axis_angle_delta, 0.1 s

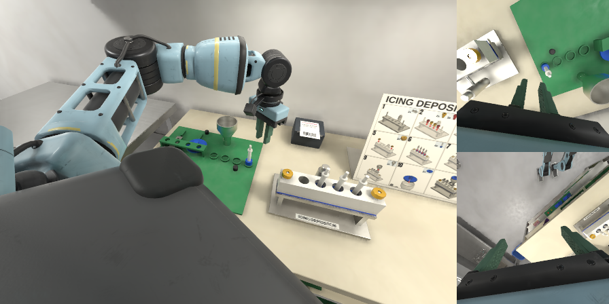R 349 -314 1305, 0 0 -100, 0 100 0, 110. L 504 333 1049, 0 0 -100, 12 99 0, 24. Base. Head 48 43. Camera 116 62 1408, 49 55 -68, 75 -67 0

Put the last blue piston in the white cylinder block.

right position: 0.0 0.0 0.0
left position: -0.2 3.4 -1.9; rotation: 0.29 0.28 0.91 0.6
base: 0.0 0.0 0.0
head: -0.1 0.0
